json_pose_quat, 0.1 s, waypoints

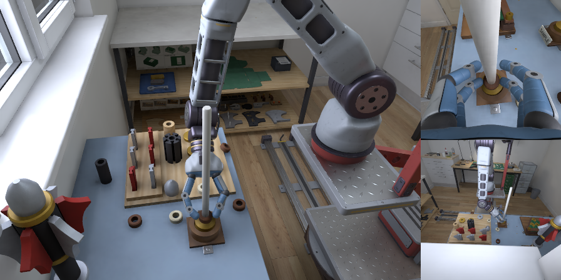R 724 161 82, 7 79 -61, 100 -9 -1, 31, tips 18 -24 147, 18 23 147, -18 24 147, -18 -23 146. Base. Camera 790 617 686, -13 -77 -63, -99 16 1
{"arm": {"position": [0.724, 0.161, 0.082], "rotation": [0.299, -0.666, -0.603, -0.322], "gripper": 0.031, "thumb": [0.018, -0.024, 0.147], "index": [0.018, 0.023, 0.147], "middle": [-0.018, 0.024, 0.147], "ring": [-0.018, -0.023, 0.146]}, "base": [0.000, 0.000, 0.000]}

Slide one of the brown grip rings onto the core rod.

{"arm": {"position": [0.724, 0.160, 0.082], "gripper": 0.036, "thumb": [0.018, -0.027, 0.147], "index": [0.018, 0.027, 0.147], "middle": [-0.018, 0.025, 0.147], "ring": [-0.018, -0.027, 0.146]}, "base": [0.000, 0.001, 0.000]}
